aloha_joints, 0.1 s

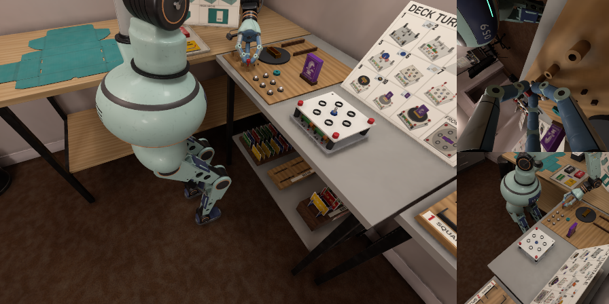R joints -29 44 107 -29 72 50, 289 64 848, -38 -68 -62, 90 -13 -41, 8, tips 0 -15 146, 5 3 146, -14 9 146. Torso joints 263. Base. Camera -160 -632 1278, 30 56 -77, 89 -45 2
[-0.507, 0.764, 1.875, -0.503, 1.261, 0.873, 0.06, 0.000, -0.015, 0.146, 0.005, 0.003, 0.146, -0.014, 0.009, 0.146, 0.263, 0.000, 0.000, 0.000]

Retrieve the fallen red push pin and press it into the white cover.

[-0.506, 0.770, 1.873, -0.505, 1.256, 0.875, 0.00, 0.000, -0.009, 0.144, 0.002, 0.001, 0.144, -0.007, 0.003, 0.142, 0.263, 0.000, 0.000, 0.000]
